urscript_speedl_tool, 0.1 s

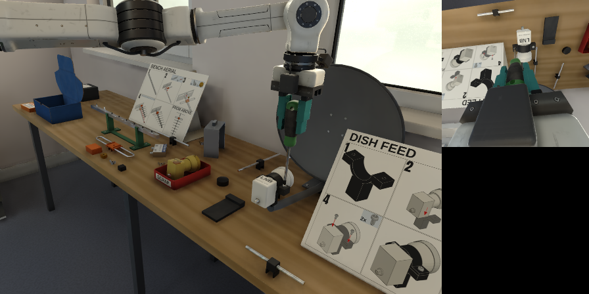R 160 232 668, -1 100 0, -76 0 64, 33. Base. Camera 526, 1 39 92, 100 -2 0

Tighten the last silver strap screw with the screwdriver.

speedl(in_tool([0.004, -0.006, -0.005, 0.03, -0.03, 1.89]), a=5)
rq_move(255)
set_base([0.000, 0.000, 0.00])
